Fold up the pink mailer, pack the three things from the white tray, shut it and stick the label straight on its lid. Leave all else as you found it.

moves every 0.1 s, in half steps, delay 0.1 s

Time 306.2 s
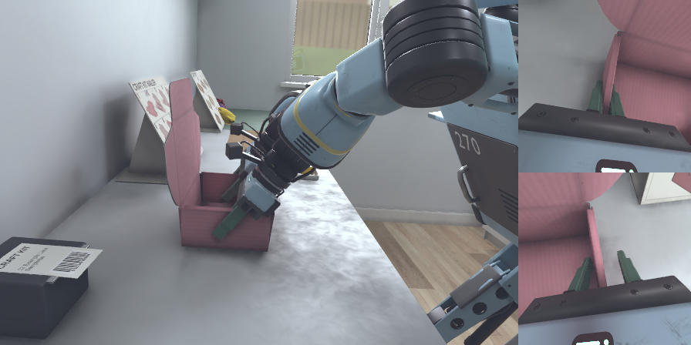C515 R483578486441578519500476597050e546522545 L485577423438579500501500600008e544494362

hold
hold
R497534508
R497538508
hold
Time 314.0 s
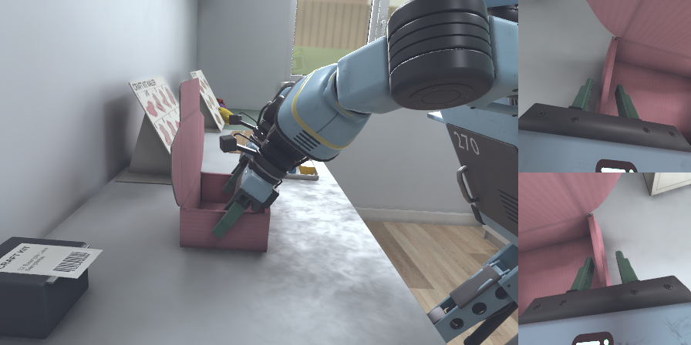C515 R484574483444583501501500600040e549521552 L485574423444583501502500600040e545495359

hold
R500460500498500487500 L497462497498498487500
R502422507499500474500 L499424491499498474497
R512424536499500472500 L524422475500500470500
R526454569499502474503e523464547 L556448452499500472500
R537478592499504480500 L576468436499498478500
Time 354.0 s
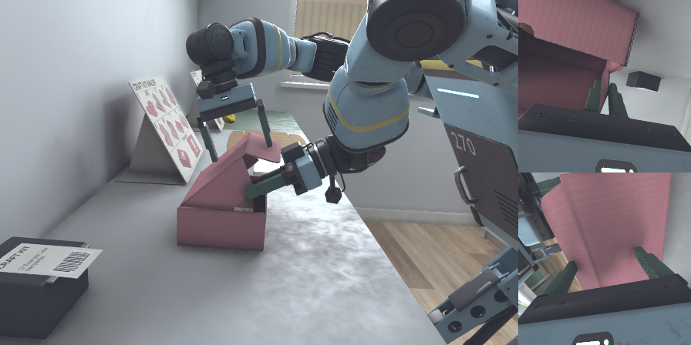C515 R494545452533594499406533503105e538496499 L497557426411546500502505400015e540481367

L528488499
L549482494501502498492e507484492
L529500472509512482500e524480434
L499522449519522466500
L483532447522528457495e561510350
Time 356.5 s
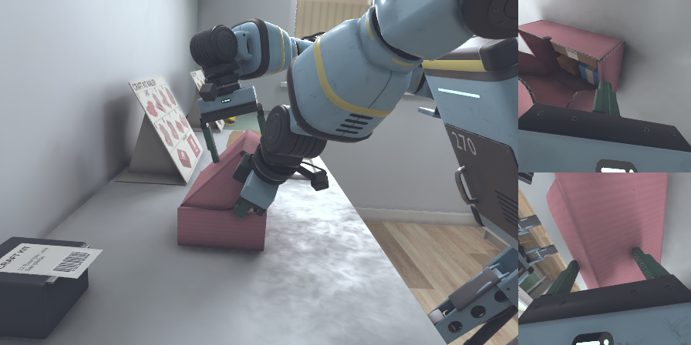C515 R493547452526597499404526503092e537496503 L494565422464578552476546415000e551476344

R483522500501500520500
R491514501501500509500
hold
hold
R500516500501500515500e502488524
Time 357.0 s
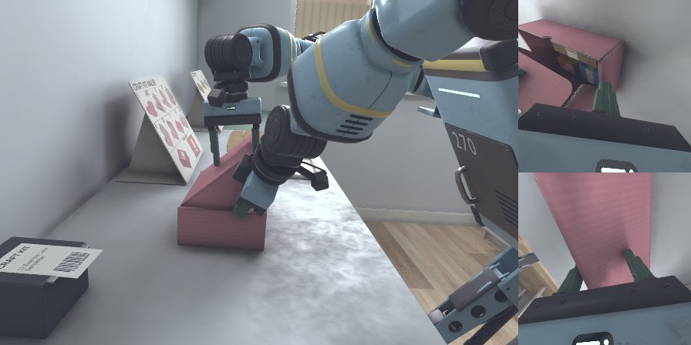C515 R491551452512599500401512503070e537495509 L494565422464577552476546415000e551476344

R506528500502500529500
R512534502501500532500
R510534502501500532503
R510536502501500532500
R508534501502500529500
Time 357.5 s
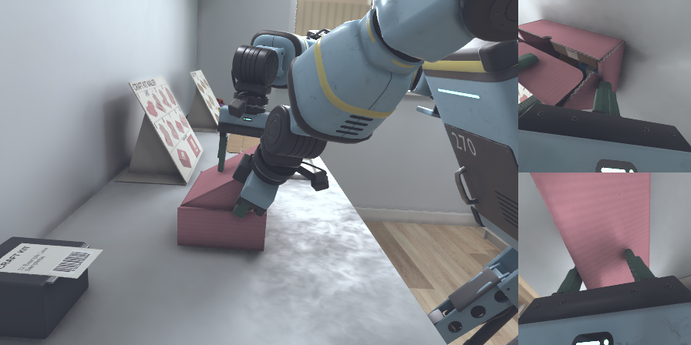C515 R493557452488599500401488503074e538492518 L494565422464577552476546415000e551476344

R504524501503500516500
R502512501501500504500
hold
hold
R508506501500500483512
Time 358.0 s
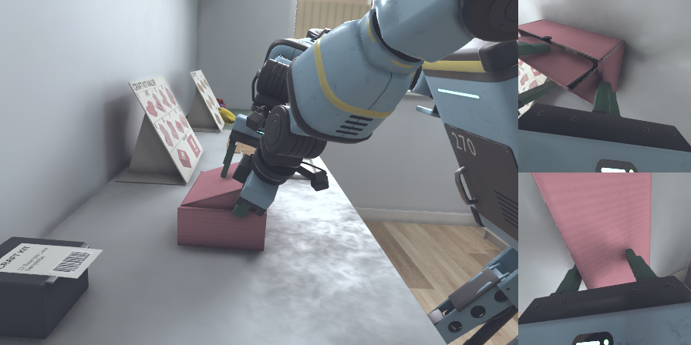C515 R494561452473596501404473503074e538492522 L494565422464577552476546415000e551476344

R516508502501500468513e496514488
R515516501499500461500e494522481
R508522501500500460500e493528472
R508524501499500461500
R508522501498500463500
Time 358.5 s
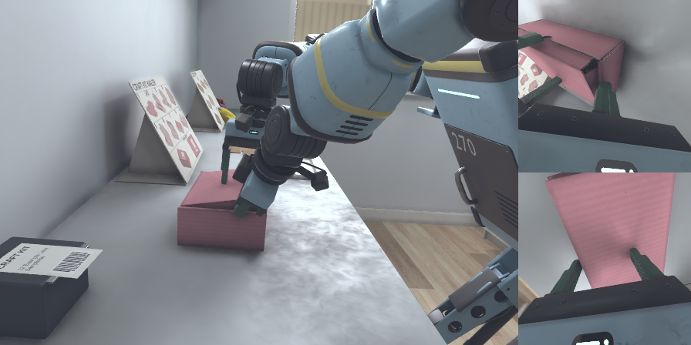C515 R497563452497600500400497503087e537495518 L494565421464578552476546415000e551476344

R506514500500500477500
R506512500502500490503
hold
hold
R502514501500500494500
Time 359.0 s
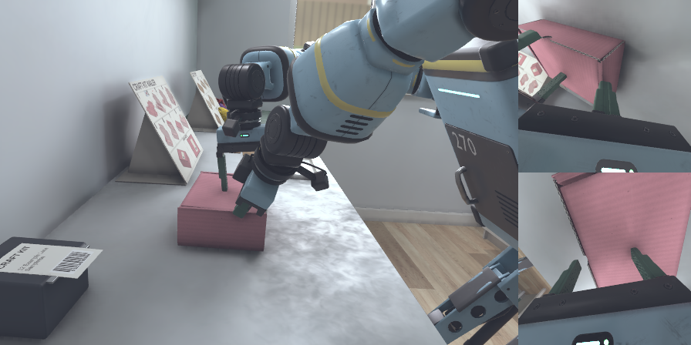C515 R498564452512599500401512503090e537499514 L494565421464577552476546415000e551476344

hold
hold
R504484499 L501480498e509506482
R504454499 L501452498e519508464
R501434498 L500456500e517502472
R499434504498500499477 L502482501
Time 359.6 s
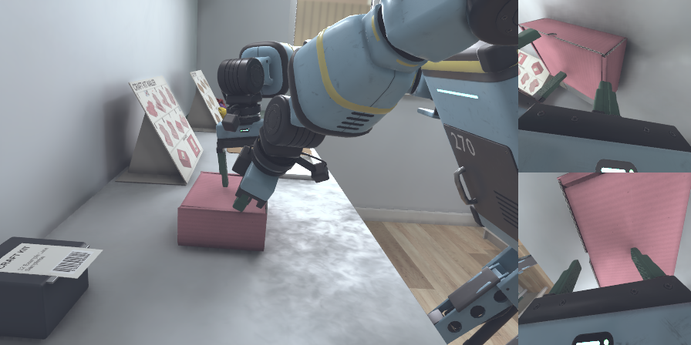C515 R498559452514599500401514503090e537497514 L494560421465578551476546414000e553477340

R488446521488502504500
R475460540478504509463
R472468549472504511500
R472468549472504513469e519498583
R472466547472502513500e520500575
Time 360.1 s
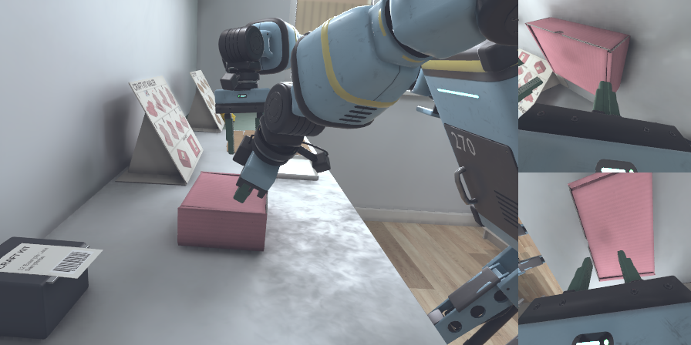C515 R494545459508599485400508504045e539492527 L494558421465578551476545414000e554477339

R472466547472502511469e523504570
R472466549472504511500
R473468545474504512500
R483482528485502507500
R495494509
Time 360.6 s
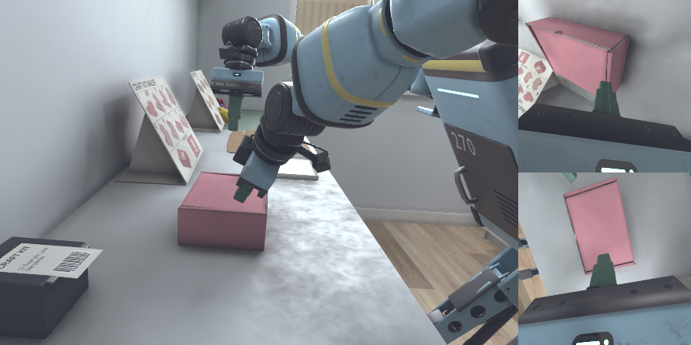C515 R486536472495592460400498506000e546494546 L494558421465578551476545414000e554477339

hold
hold
B501500501
B508500505
B518500510
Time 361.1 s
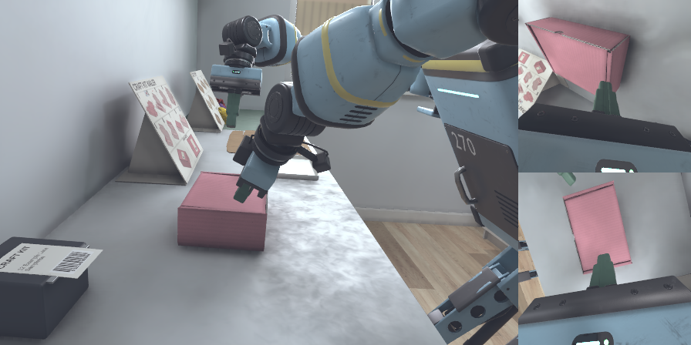C515 R485535473495591458400497506000e546494547 L494558421465578551476545414000e554477339

B522501513
B516501509
hold
hold
hold
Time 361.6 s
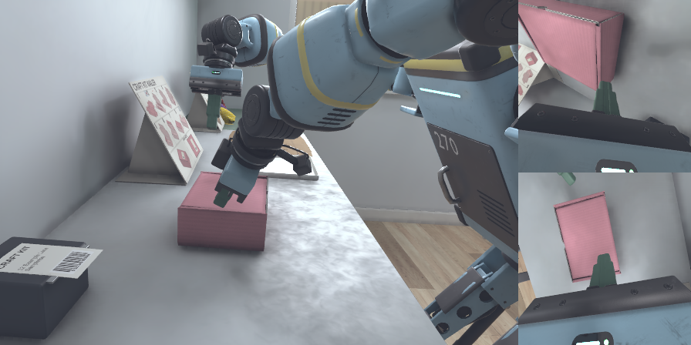C515 R476536468496591458400497503000e535494544 L486558416464579550479546413000e549477336

hold
hold
hold
hold
L475496459522486493510
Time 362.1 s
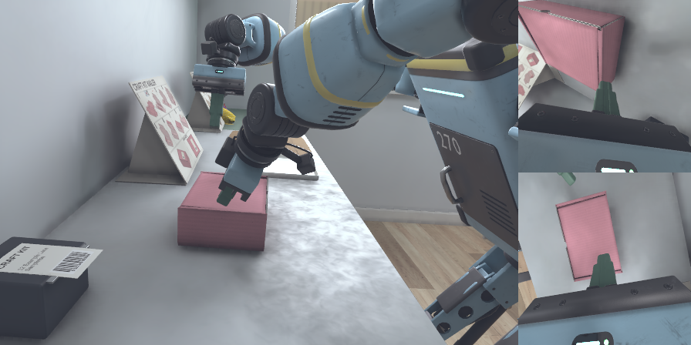C515 R477535469496591458400497503000e535494544 L487558417463578550479545413000e549477336

L447494417544470484518
L437496392552464480500
L437492392552466480512
L438490397551466482500
L436490396551466482509
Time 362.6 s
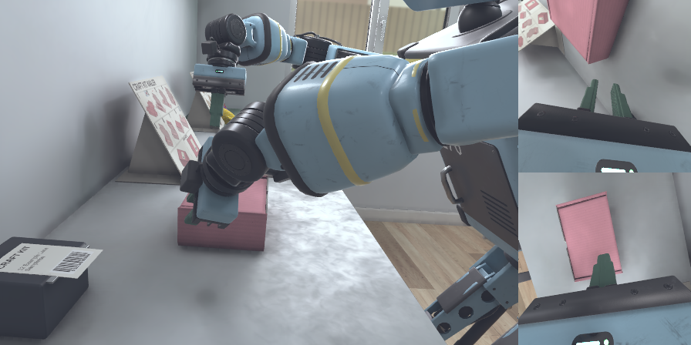C515 R477535468496591458400497503000e535494544 L475556396459563566506574434027e559500319

L436490394551464482500
L436490394551464482508
L434490395551466482500
L439492404547468483500
L462496441529480489500
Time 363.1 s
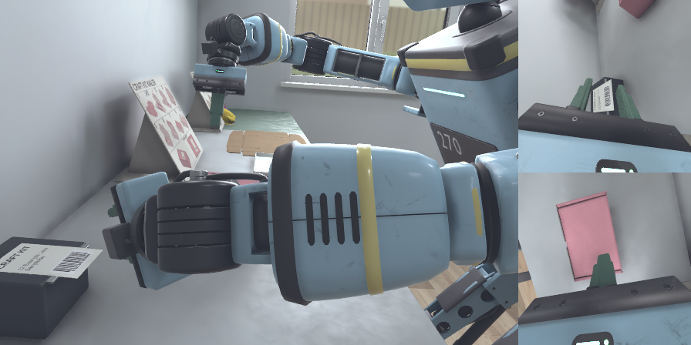C515 R477535469496591458400497503000e535494544 L457553366444536575535592483044e563517316

L488498481
L500498500500498500500
hold
hold
R500498500 L494536504500502500500
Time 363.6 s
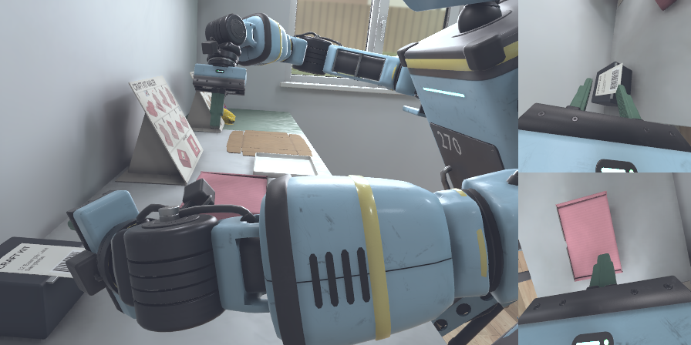C515 R477535469496591458400497503000e535494544 L453552359438529573540591498044e562520318

R500496500 L490564511
R500498500498500499500 L484558522500502500500
L477534528500502500496
R500500500 L473516533
L474506531500500500460
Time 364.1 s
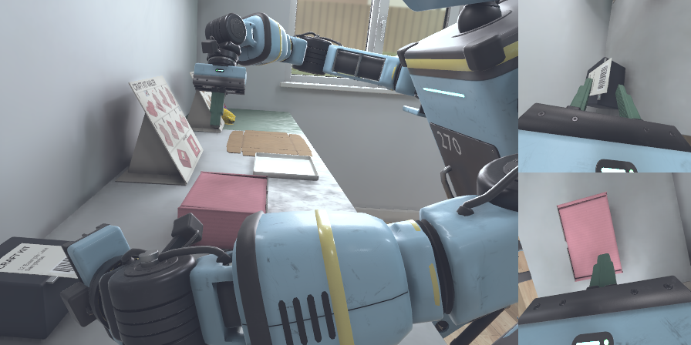C515 R477535469496591458400497503000e536494545 L449563363440528575540591498039e557526324

L484500520
hold
hold
hold
hold
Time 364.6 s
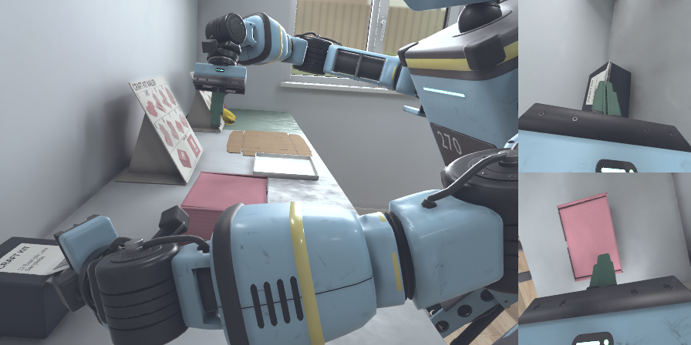C515 R477534469496590458400497503000e535494544 L445562367439527575539592498000e553527328

L503510499
L501496498496500492500
L496478499498500489500
L490460498498500487500e487458502
L485454499498500487500e480454508
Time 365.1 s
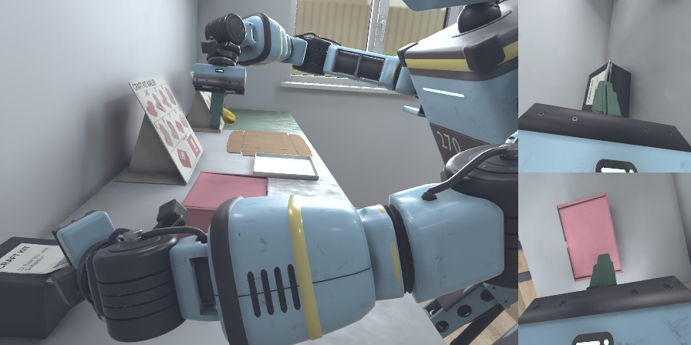C515 R477535468496591458400497503000e535494544 L445560367441530575543590498000e553524328

L484452503499500485500
L484452503498500487500
L485444501498500493500
L492440505
L511450528
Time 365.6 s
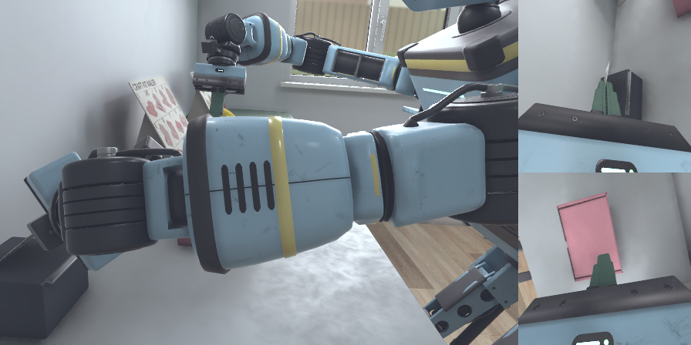C515 R477535469496591458400497503000e535494544 L441545368444537574552585497000e548512331

L533464550
L552480574500498500500
L560496592
L565504602
L564504604
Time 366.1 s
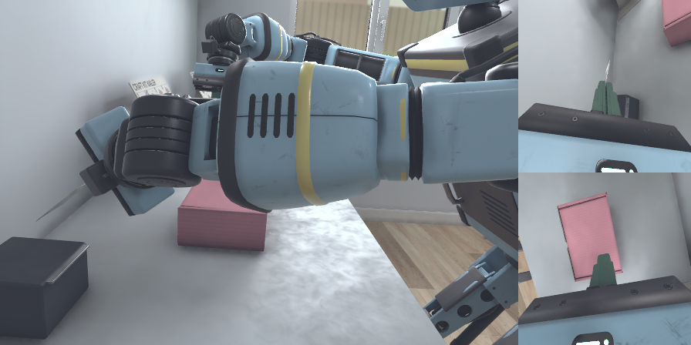C515 R477535468496590458400497503000e535495544 L450538383444538574553585497000e555506322

L564504604
L566506605501500498500
L564504604
L562504603500500500500
L564504604
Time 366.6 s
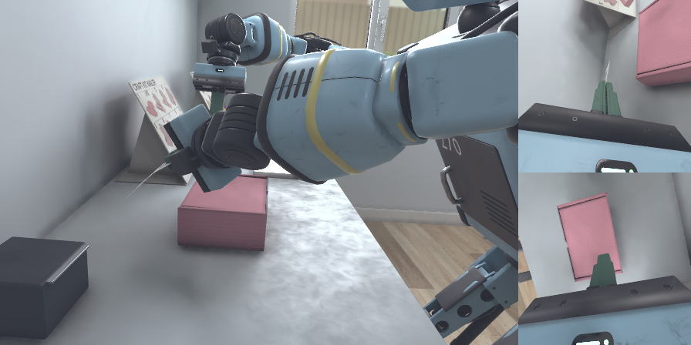C515 R477535468496591458400497503000e535495544 L468540412443538573553585497000e555496324

L565504602500498500500
L563504602
L563506602
L563506602
L562504599500498500500
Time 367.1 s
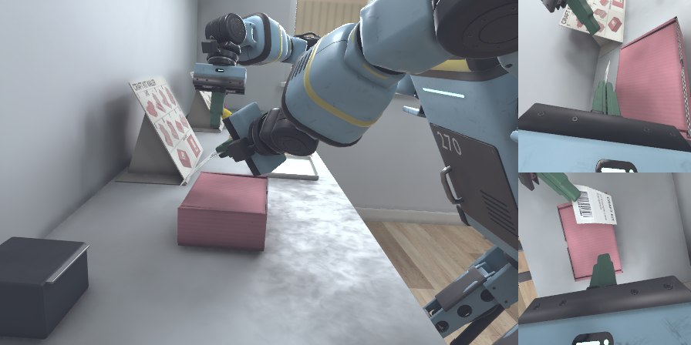C515 R477535469496591458400497503000e535495544 L487541444443538573553585498000e543478346

L541502568
hold
L502500501
hold
hold
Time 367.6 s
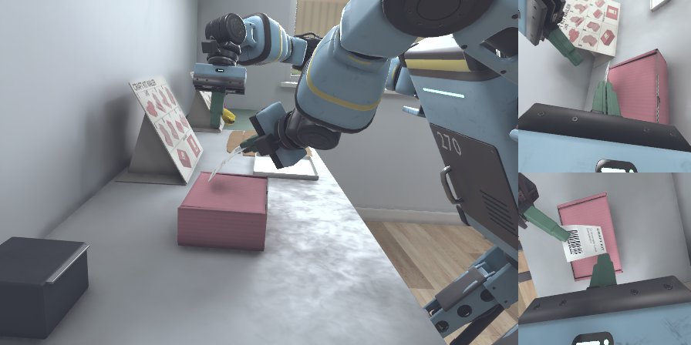C515 R477535468496591458400497503000e535495544 L495542455442537572553585499000e540476355

L499500502
hold
R502500501 L499498502
hold
hold
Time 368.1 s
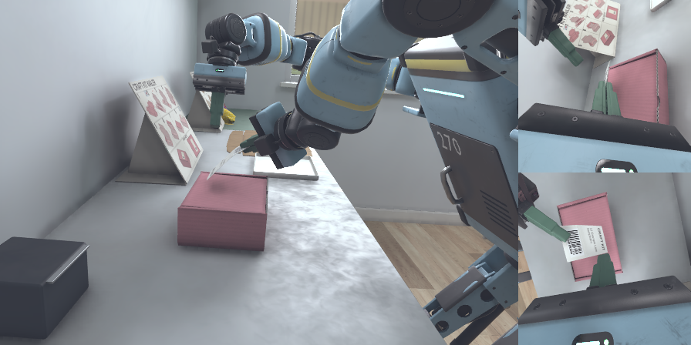C515 R477535469496591458400497503000e536495545 L494542456442537572553585499000e540476355

hold
L503528499
R499504497 L507554498
R498524489 L510558497501500504500
R497544480 L513552498500500506500e486568486
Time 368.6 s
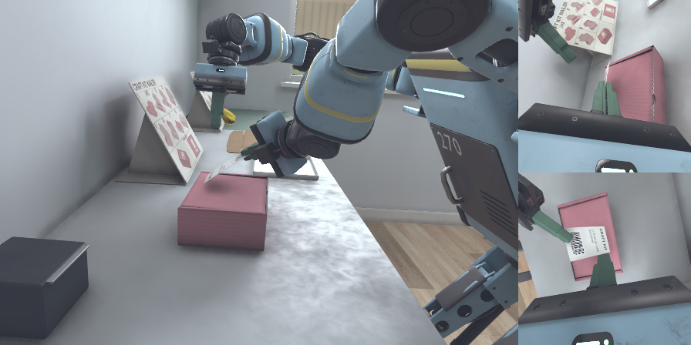C515 R477535469496590458400497503000e535495545 L495548456442538572553585499000e538481355

R499554474 L515546499499500508500
R498556471 L515538499500500511500e493558489
R496558475 L515534499500500511500e497560486
R496552475 L511526500501500509500
R498550471499498502500e492516480 L504514499
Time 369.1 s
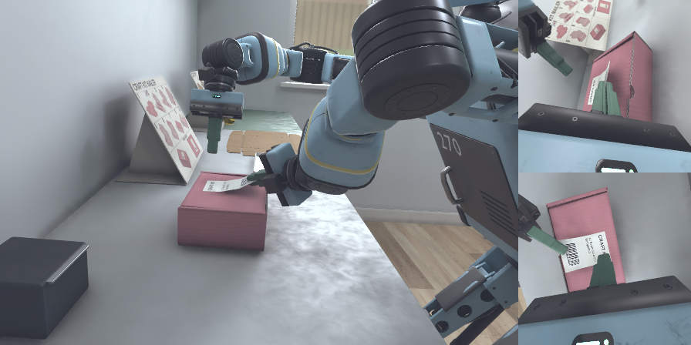C515 R477549462497591458400498503000e533502540 L499560455439533572546589498000e535498352

R499554472
R498546476
R498540482
R500530489
R499520497 L502500501500500500512
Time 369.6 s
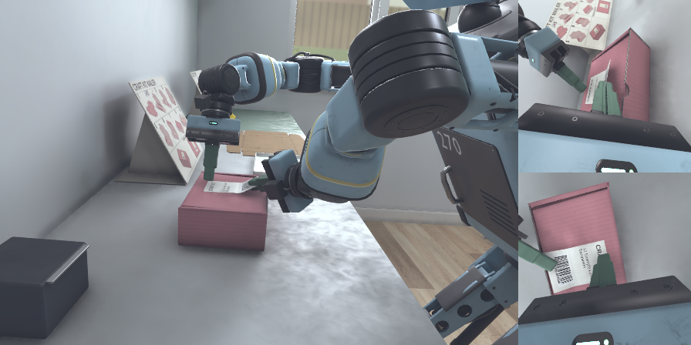C515 R476562455496590457400497502000e531507535 L499562455439531572544590499000e535501351

R500510500
L502502501500500500500
hold
hold
R500510500
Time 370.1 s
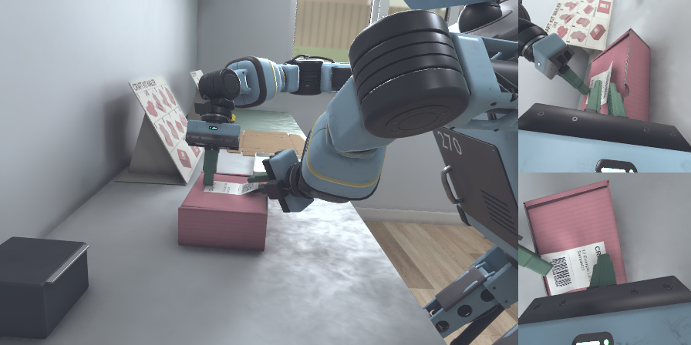C515 R476564455496590457400496502000e531508535 L500561455438531572544590499012e535501352

hold
hold
L515498482e510506478
L530494464e522516451
L533492455e527512444
R500508500503500499516 L532492452500500500507e529504443
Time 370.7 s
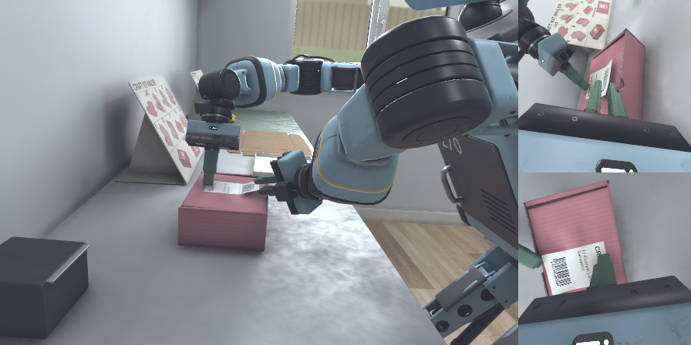C515 R476564455496590457400496502000e531508534 L504561450438531572544590499012e537503346

R498494499 L522488440e546512427
R504480499 L511484423500500500511
R536480496 L505480415e576504408
R566498499 L507482415500500500508e586510410
R548516503 L507482415e587502423
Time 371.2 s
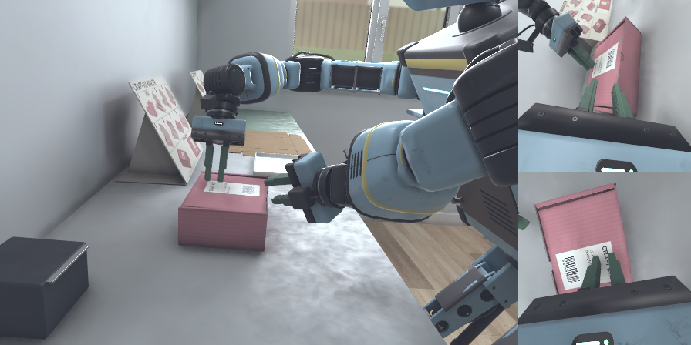C515 R481561454496591458400497502016e531506536 L509557430438531572544590499034e552504325

R515528501 L505484415500500500507e591496431
R498522499 L503484416e592494440
R498508499 L505482415502502501508e598496446
R497494501 L505482415e602506454
R504480499 L503484420
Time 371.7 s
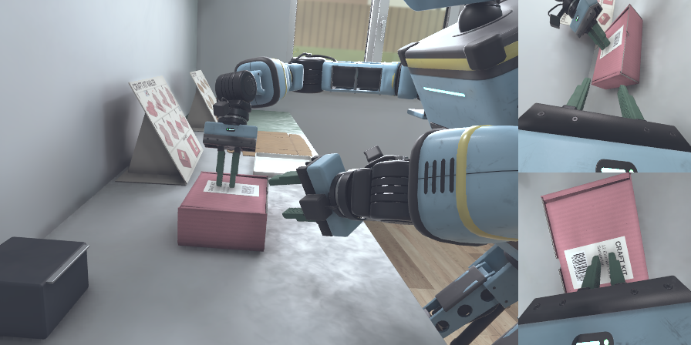C515 R485564454496591458400497502016e533507540 L511552407438531572543590499050e578504307

R544480497 L503490452
R580496497e519484541
R559518500e512496526
R519530500e504510508
R500524500
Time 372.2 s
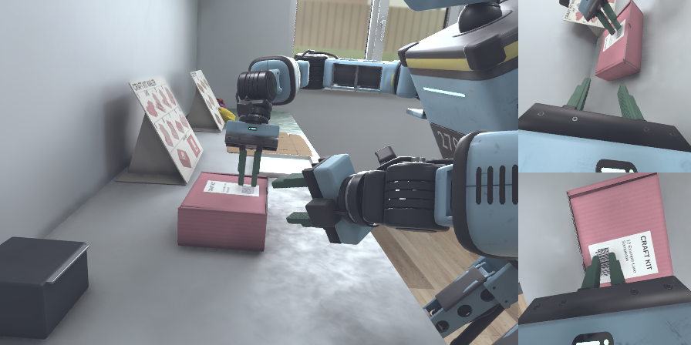C515 R497564454496591458400496502016e535505545 L512550398438531573543590499050e591505302

hold
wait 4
L499502497
hold
hold
hold
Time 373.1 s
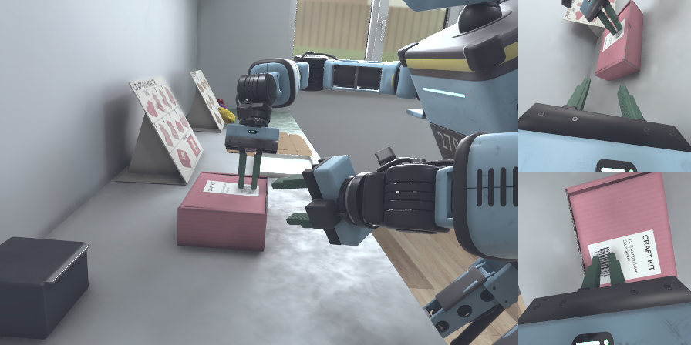C515 R497564454496591458400497502016e535506545 L512550398438531573543590499050e591506302

R503476520500500500503 L498500499500500500510
R510444544500500500512
R522436563
R534452576500500500511e546474568
R539462580e552478568
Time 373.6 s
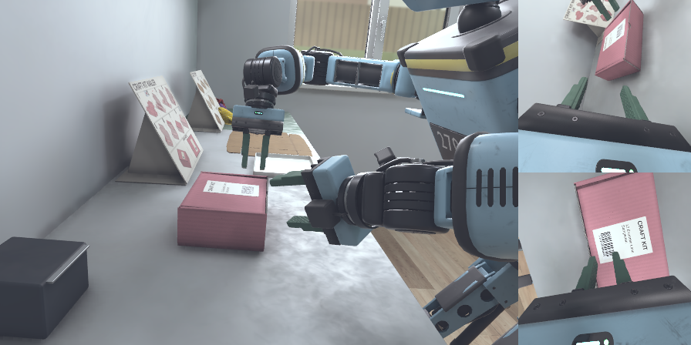C515 R501553467495591458400496502039e543501558 L512550398438531573543590499060e591506302

R539464580501500498510e560486571
R540464583e565492568
R540464583501500498511e567494562
R541466581e570494559
R539468576
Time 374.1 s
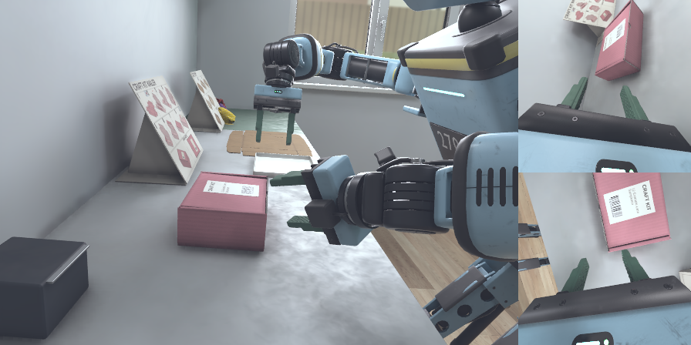C515 R511544488496591458400496503060e556498572 L511550398438531573543590499060e591506302

R523480547
hold
hold
hold
hold
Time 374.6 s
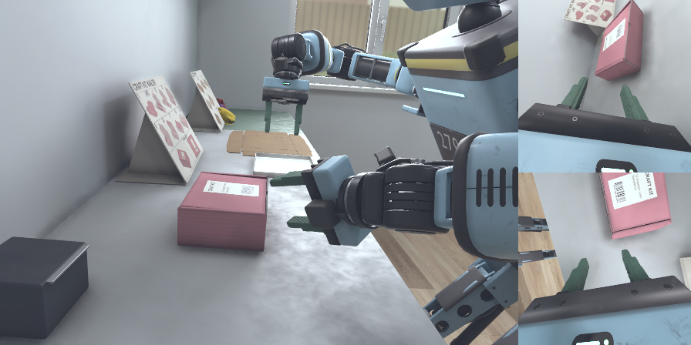C515 R515541496496591458400497503060e566498579 L511550398438531573543590499060e591506302

hold
L502498501
hold
hold
hold
hold
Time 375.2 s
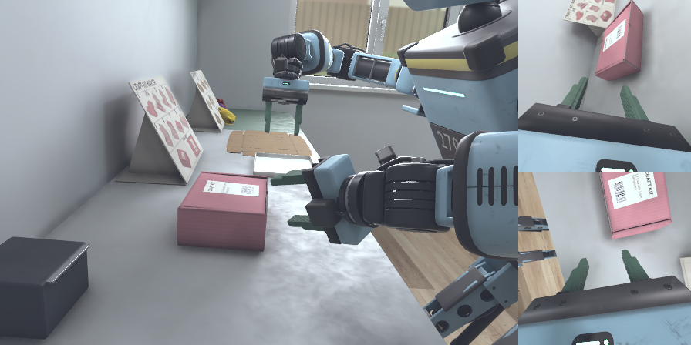C515 R515541496496591458400497503060e566498579 L512550398438531573543590499060e591505302

hold
hold
hold
hold
hold
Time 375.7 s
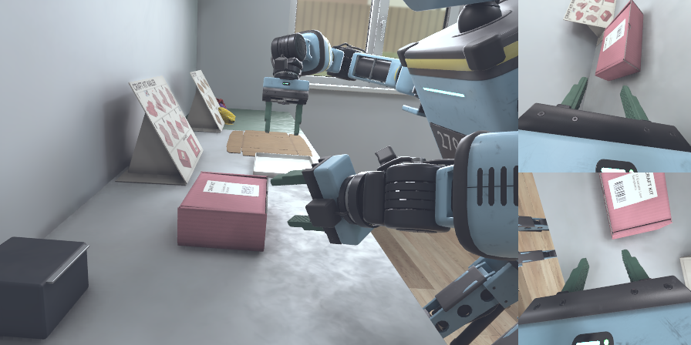C515 R515541496496591458400497503060e566498579 L512550398438531573543590499060e591505302

done
